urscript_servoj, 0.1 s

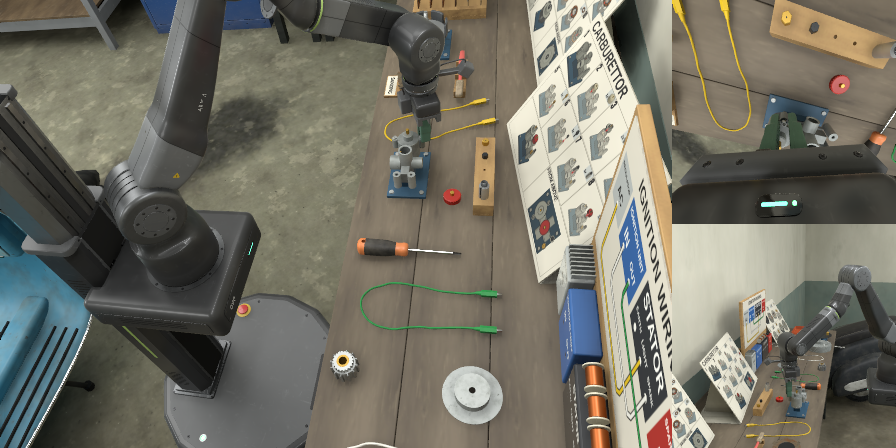R joints -42 47 77 0 55 21, 514 319 918, 0 0 -100, 35 -94 0, 12. Torso joints 480. Base. Camera 635 -521 1732, -25 57 -78, 97 19 -18
servoj([-0.7280, 0.8266, 1.3486, 0.0043, 0.9662, 0.3651])
rq_move(227)
set_torso([0.480])
set_base([0.000, 0.000, 0.0000])

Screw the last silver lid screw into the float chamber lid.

servoj([-0.7345, 0.8286, 1.3446, 0.0026, 0.9709, -0.1334])
set_base([0.000, 0.000, -0.0005])
